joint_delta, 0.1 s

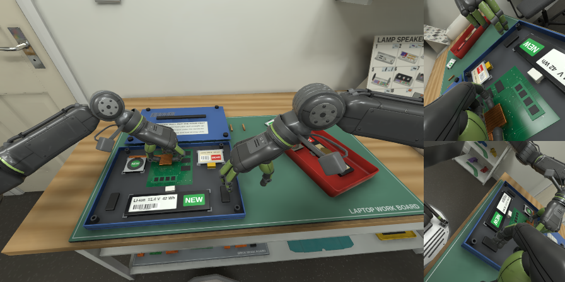R joints 101 60 -89 130 111 -62 -19, 323 -122 850, 0 -6 -100, 5 100 -6, 66, tips 15 6 124, 23 87 125, 7 87 125, -10 41 66, -22 39 59. L joints 75 39 -67 98 100 -74 -39, 461 82 802, 5 1 -100, 4 100 1, 19, tips 17 -23 107, 20 -68 108, 6 -45 63, -10 -43 56, -22 -42 51. Torso joints 231. Base. Head -7 43. Camera 104 -11 1206, 72 -9 -68, -12 -99 0

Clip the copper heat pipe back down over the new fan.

R500500500500500500500515t500489500i500511500m500511500r500500500l501500500 L500500500500500499499485t501488496i500512495m500500500r500500500l500500500 B500500500
